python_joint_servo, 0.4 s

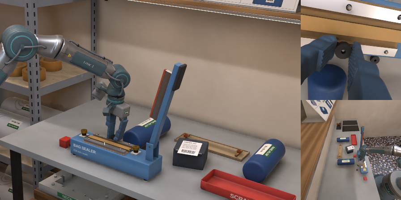R joints 48 32 86 7 65 -30, 441 -422 95, 4 11 -99, 36 93 12, 23. Torso joints 19. Base. Camera -1103 -1044 854, 90 27 -34, 31 -95 4
arm.servo_j([0.843, 0.560, 1.508, 0.116, 1.126, -0.527])
arm.gripper.move(0.023)
torso.move(0.019)
base.move(0.000, 0.000, 0.000)

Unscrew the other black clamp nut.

arm.servo_j([0.822, 0.589, 1.458, 0.024, 1.219, -1.419])
arm.gripper.move(0.000)
